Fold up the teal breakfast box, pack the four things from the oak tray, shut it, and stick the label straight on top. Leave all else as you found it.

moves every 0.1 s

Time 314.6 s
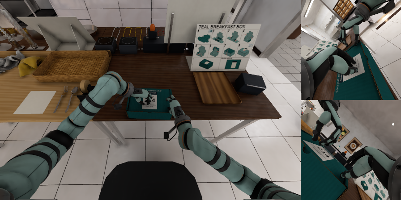C555 R521613323484567572486426566031t513509606i518552606m503552605e592617235 L493614324517599504404517479008t512472605i518452605m503452605e414604275 E500547

Rt500513500 L500496499
Rt500518499
hold
R501497499t500505499i500504500m500504501 L499497499t500502500i500497500m500498500
R506489499500499500500t500495499i500509500m500509500 L492488499t500508500i500492500m500492500
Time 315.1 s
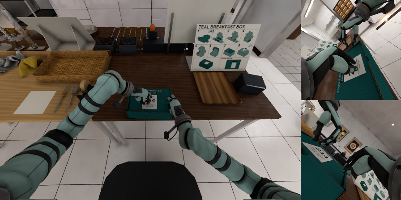C555 R521612323484567572486426566016t513524605i518553606m503553605e592617236 L493613324517599504404517479006t513470605i518452605m503451605e413604275 E500547

R512481500500498500500t500488499i500514499m500514500e516490506 L483480500501499498500t500513500i500487500m500487500
R520482502500493500500t500483500i500517500m500516500e533478508 L469479503502495494500t500517499i500483500m500483500
R526486504500487500500t500481500i500519500m500518500e549463508 L456482506503492490500t500519499i500482500m500482500
R529489505500484500500t500482500i500518500m500518500e552455506 L451484506504491489500t500519500i500481500m500482500
R529490506501484500500e547449504 L449484506505490488500t500518500i500483500m500483500e477507469
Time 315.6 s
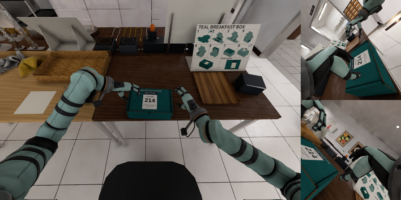C555 R532604325472567568475426562062t513502605i518577606m503576605e612601239 L475603327529595511409530471051t513492604i518428605m503429605e401603267 E500547

R528491507501484500500e539449503 L449485507504490488500e482506469
R527491506500484500500e529454500 L451486507504491489500e486504473
R522493504500487501500t500499500e518468498 L460489505504493491500
R515495503500491501500e510482498 L471492504503494493500t500501500
R507497501e504492500 L484495502
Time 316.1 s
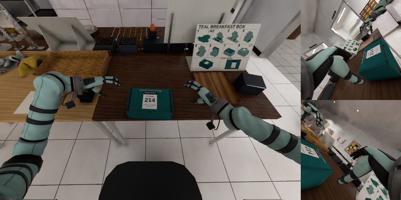C555 R545600328455567559460425554075t513496605i518583605m503583605e626580239 L452596331544587523422549461074t513504604i518417605m503417605e394605254 E500547

R502498500500499500500e501498500
Re499501500
L500499499
hold
hold
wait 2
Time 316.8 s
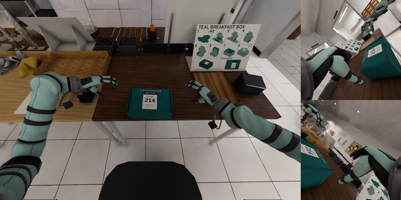C555 R545600328454567559460426553075t513495605i518583605m503583605e626580239 L451596331544587523423550460075t512505604i518417605m503417605e394605254 E500547

R499498498
hold
hold
R500499499
hold
